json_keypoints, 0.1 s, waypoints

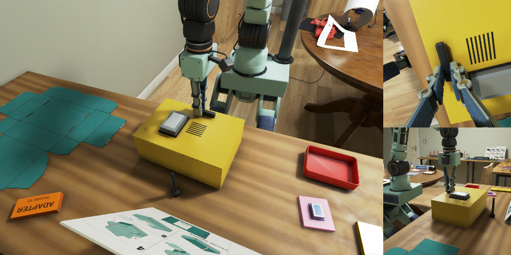R 425 -99 127, 1 0 -100, 99 -12 1, 13. Base. Camera 905 56 545, -66 -25 -71, -32 95 -4
{"arm": {"points": [424.2, -98.4, 247.2, 408.5, -96.9, 127.1, 441.4, -100.8, 127.3]}, "base": [0.0, 0.0, 0.000]}

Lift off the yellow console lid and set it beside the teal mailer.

{"arm": {"points": [424.2, -98.4, 267.2, 415.0, -97.7, 147.1, 434.9, -100.0, 147.3]}}
